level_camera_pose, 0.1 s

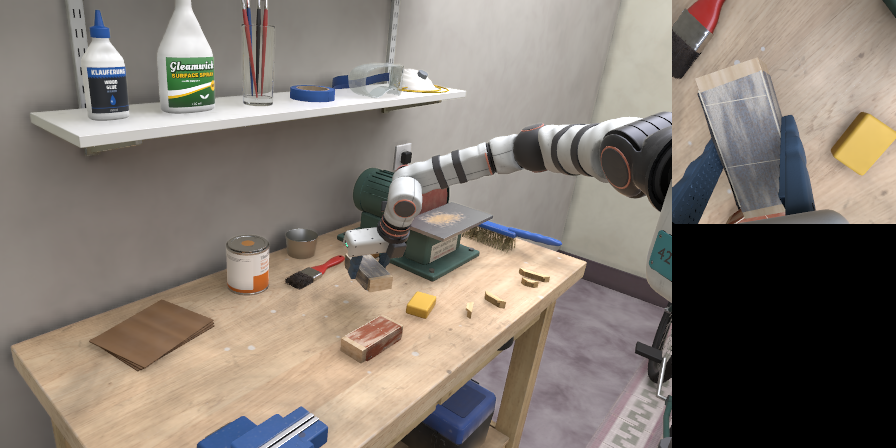R 129 530 1038, -14 93 34, 92 0 39, 59. Camera 620, 2 38 92, 100 -6 0
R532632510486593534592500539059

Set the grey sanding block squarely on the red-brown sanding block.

R530631508481593531585500553053
